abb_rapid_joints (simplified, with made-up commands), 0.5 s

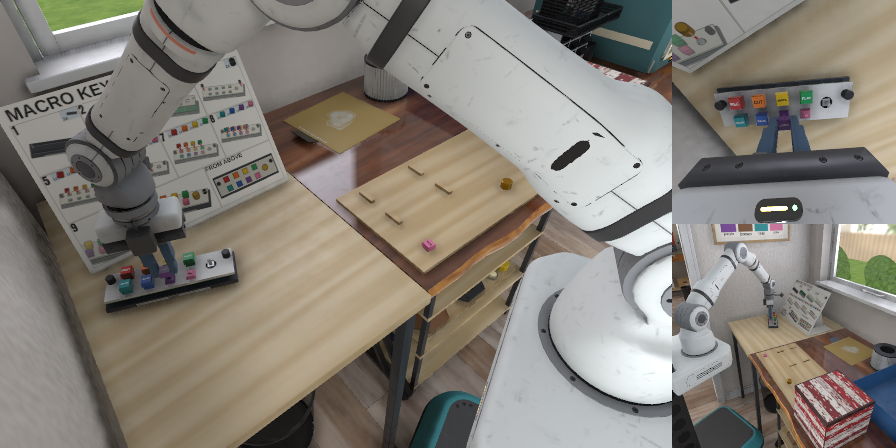R joints -12 51 82 0 46 56, 677 128 61, 0 0 -100, -71 -71 -1, 17. Torso joints 483. Base. Camera 202 366 577, 37 -61 -70, -87 -49 -4
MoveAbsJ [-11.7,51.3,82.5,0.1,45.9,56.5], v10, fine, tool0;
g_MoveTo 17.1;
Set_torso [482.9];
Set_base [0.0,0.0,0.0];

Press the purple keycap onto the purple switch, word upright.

MoveAbsJ [-11.4,52.2,82.3,0.1,45.2,56.2], v10, fine, tool0;
g_MoveTo 0.0;
Set_base [0.1,-0.1,0.0];
